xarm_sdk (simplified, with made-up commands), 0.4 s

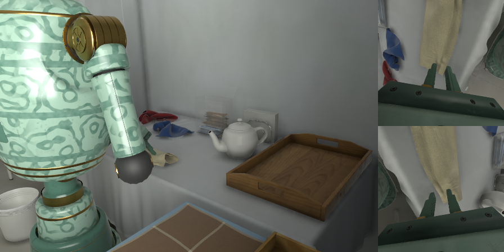R 311 -65 40, 59 0 -81, 81 -1 59, 28. L 304 91 43, 57 -1 -82, -82 1 -57, 22. Base. Camera -334 -904 495, 68 66 -31, 68 -73 -5
right.set_servo_cartesian([311.5, -64.9, 39.7, 144.2, -0.5, 89.4])
right.set_gripper_position(213)
left.set_servo_cartesian([304.3, 91.2, 43.4, -145.1, -0.1, -90.5])
left.set_gripper_position(171)
base.move(0.0, 0.0, 0.0)

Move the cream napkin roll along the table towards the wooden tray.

right.set_servo_cartesian([314.2, -63.9, 46.6, 146.2, -0.6, 89.4])
right.set_gripper_position(298)
left.set_servo_cartesian([306.0, 92.1, 48.2, -146.6, -0.1, -90.5])
base.move(0.2, 0.0, 0.0)
